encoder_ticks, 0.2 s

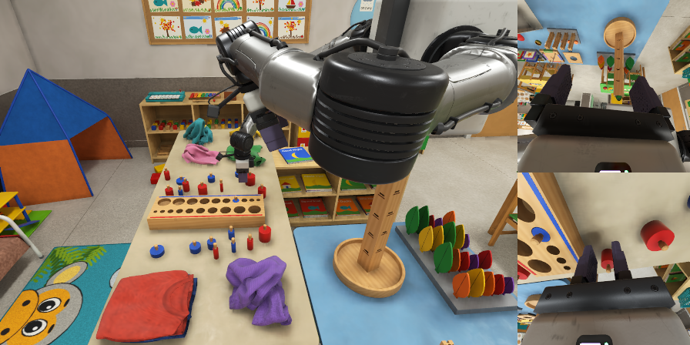R joints 58 49 -107 82 69 -48 48, 448 -352 103, 0 0 -100, -4 -100 0, 27. L joints 92 41 -87 117 115 -102 -111, 381 162 527, -40 7 -91, -18 -98 0, 94. Torso joints 537. Base. Camera 463 699 754, -7 -86 -51, -100 8 0
2708,2601,825,2984,2833,1506,2591,27,3093,2518,1057,3383,3361,887,784,94,537,0,0,2048

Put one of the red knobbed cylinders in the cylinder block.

2703,2654,816,2984,2856,1536,2534,27,3094,2517,1057,3382,3361,886,784,94,537,0,0,2048
